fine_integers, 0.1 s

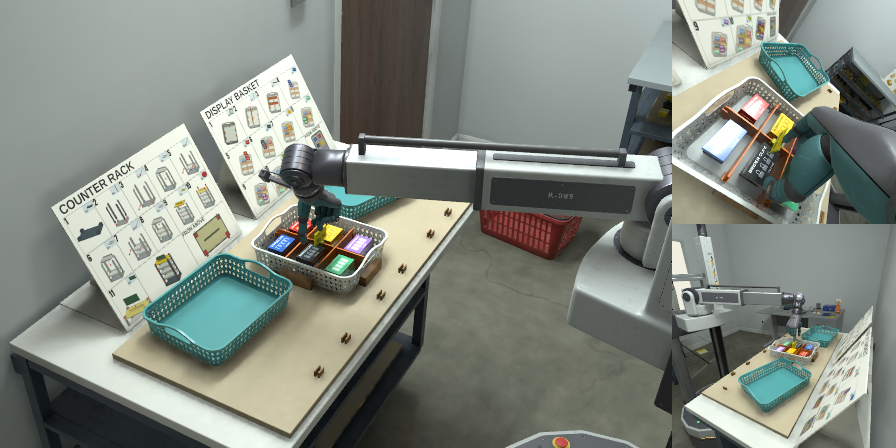R 696 278 117, -2 14 -99, 20 -97 -15, 34, tips 15 11 122, 15 84 123, 7 36 86, -8 31 78, -18 32 70. Base. Camera -297 1367 1139, 54 -63 -56, -76 -65 1
69620,27766,11697,-29792,-3068,128,3392,1492,1105,12210,1505,8356,12284,669,3637,8637,-842,3115,7805,-1828,3230,7031,0,0,0

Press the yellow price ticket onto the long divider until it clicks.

69558,27874,11982,-29739,-3046,150,3398,1491,1047,12208,1502,8434,12300,667,3654,8593,-831,3104,7670,-1800,3259,7095,-6,-12,1
